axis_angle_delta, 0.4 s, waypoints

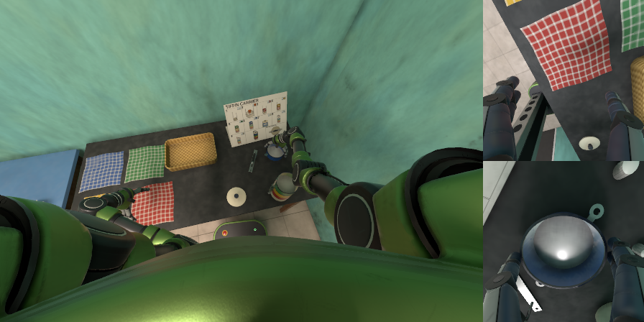R 606 -296 48, 0 0 -100, -55 -84 0, 126, tips 0 -75 146, 12 74 147, -12 74 146. L 298 471 204, 0 0 -100, 94 -35 0, 126, tips 0 75 145, 12 -74 147, -12 -74 147. Base. Camera 95 -6 1002, 43 -5 -90, -11 -99 0

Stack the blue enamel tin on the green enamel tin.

right position: 0.0 0.0 0.0; gripper: 11.5; thumb: 0.0 0.7 0.0; index: 0.0 -1.1 0.0; middle: 0.0 -1.0 0.0
left position: 0.0 0.0 0.0
base: 0.0 -0.1 0.0
